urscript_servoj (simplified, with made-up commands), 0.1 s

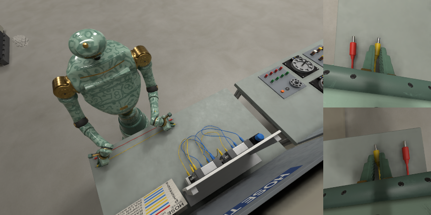R joints 7 16 -23 96 26 -130 148, 367 -335 17, 7 -61 -79, -99 -11 0, 12. L joints 3 6 -21 98 13 -128 141, 355 285 16, 10 61 -79, 99 -16 0, 11. Torso joints 469. Base. Camera 774 44 1132, -47 18 -86, 46 88 -6
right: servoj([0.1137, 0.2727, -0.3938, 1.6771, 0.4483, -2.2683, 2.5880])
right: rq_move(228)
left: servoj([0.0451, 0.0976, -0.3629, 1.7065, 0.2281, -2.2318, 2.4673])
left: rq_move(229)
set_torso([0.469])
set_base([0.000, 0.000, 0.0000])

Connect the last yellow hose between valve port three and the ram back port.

right: servoj([0.0984, 0.1944, -0.2943, 1.8096, 0.4426, -2.4150, 2.5178])
right: rq_move(255)
left: servoj([0.0336, 0.0433, -0.3125, 1.8368, 0.2356, -2.3587, 2.4135])
left: rq_move(255)
